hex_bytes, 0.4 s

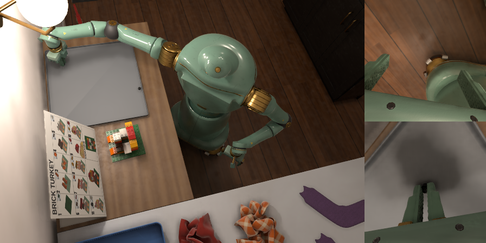R -499 1299 913, 0 100 0, 27 0 96, 9. L 462 1628 517, 0 100 -1, -87 0 50, 110. Base. Camera 2122, 10 90 42, 99 -11 0

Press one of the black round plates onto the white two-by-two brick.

7E17E778E809804811FF4800800800800800800000800800800
